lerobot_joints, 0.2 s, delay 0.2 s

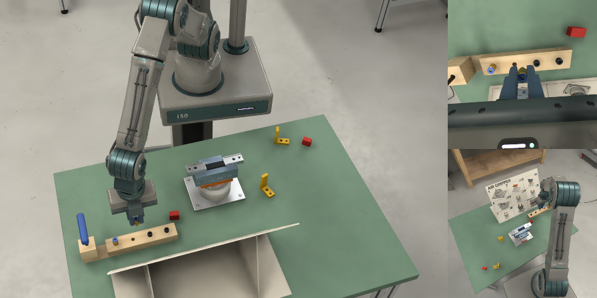R joints 25 38 -1 95 1 47 -33, 553 -237 94, 0 0 -100, -11 99 0, 13. Torso joints 505. Base. Camera 1357 -195 1292, -63 14 -76, 19 98 3
{"j1.pos": 25.1, "j2.pos": 38.3, "j3.pos": -0.9, "j4.pos": 94.9, "j5.pos": 1.1, "j6.pos": 46.6, "j7.pos": -33.0, "grip.pos": 12, "t1.pos": 505.0, "forward.pos": 0.0, "left.pos": 0.0, "turn_left.pos": 0.0}

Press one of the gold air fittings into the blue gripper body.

{"j1.pos": 20.4, "j2.pos": 22.6, "j3.pos": -0.7, "j4.pos": 109.4, "j5.pos": 0.6, "j6.pos": 48.0, "j7.pos": -27.9, "grip.pos": 0, "t1.pos": 504.9, "forward.pos": 0.0, "left.pos": 0.0, "turn_left.pos": 0.0}
